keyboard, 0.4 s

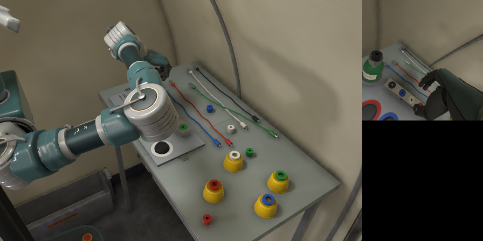R -87 621 892, 2 100 3, 81 -3 58, 41, tips 15 19 125, 24 75 126, 7 75 126, -10 41 64, -22 40 58. Base. Camera 794, 0 67 74, 100 0 0

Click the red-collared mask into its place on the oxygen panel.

> d44 f18 s85 e3 ring 0 -1 1 little 1 0 1
